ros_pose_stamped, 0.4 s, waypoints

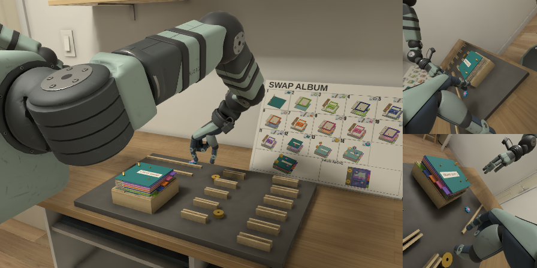R 563 -114 91, 0 0 -100, -8 100 0, 22, tips 12 16 104, 13 63 105, 5 37 62, -8 33 56. L 458 179 140, 0 -1 -100, 1 100 -1, 81, tips 13 11 103, 20 -89 104, 5 -89 105, -8 -34 55. Base. Camera -209 -526 470, 83 45 -33, 47 -88 -3
right_pose: {position: {x: 0.5627, y: -0.1141, z: 0.0911}, orientation: {x: 0.042, y: -0.999, z: -0.002, w: 0.001}}
right_gripper: {position: 0.0219}
right_thumb: {thumb_x: 0.0125, thumb_y: 0.0156, thumb_z: 0.1043}
right_index: {index_x: 0.0128, index_y: 0.0632, index_z: 0.1054}
right_middle: {middle_x: 0.0054, middle_y: 0.0368, middle_z: 0.0625}
right_ring: {ring_x: -0.0083, ring_y: 0.0335, ring_z: 0.0556}
left_pose: {position: {x: 0.4576, y: 0.1790, z: 0.1402}, orientation: {x: 0.003, y: 1.000, z: -0.004, w: 0.002}}
left_gripper: {position: 0.0806}
left_thumb: {thumb_x: 0.0125, thumb_y: 0.0106, thumb_z: 0.1032}
left_index: {index_x: 0.0199, index_y: -0.0892, index_z: 0.1043}
left_middle: {middle_x: 0.0052, middle_y: -0.0895, middle_z: 0.1054}
left_ring: {ring_x: -0.0084, ring_y: -0.0339, ring_z: 0.0551}
base: {forward: 0.0000, left: 0.0000, turn_left: 0.000}

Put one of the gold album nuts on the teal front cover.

right_pose: {position: {x: 0.5846, y: -0.1393, z: 0.0505}, orientation: {x: 0.129, y: -0.992, z: -0.004, w: 0.001}}
right_gripper: {position: 0.0229}
right_thumb: {thumb_x: 0.0126, thumb_y: 0.0147, thumb_z: 0.1043}
right_index: {index_x: 0.0128, index_y: 0.0637, index_z: 0.1053}
right_middle: {middle_x: 0.0054, middle_y: 0.0368, middle_z: 0.0626}
right_ring: {ring_x: -0.0083, ring_y: 0.0335, ring_z: 0.0557}
left_pose: {position: {x: 0.4575, y: 0.1788, z: 0.1402}, orientation: {x: 0.003, y: 1.000, z: -0.004, w: 0.002}}
left_thumb: {thumb_x: 0.0126, thumb_y: 0.0107, thumb_z: 0.1033}
left_index: {index_x: 0.0196, index_y: -0.0894, index_z: 0.1039}
left_middle: {middle_x: 0.0053, middle_y: -0.0900, middle_z: 0.1053}
left_ring: {ring_x: -0.0084, ring_y: -0.0335, ring_z: 0.0547}
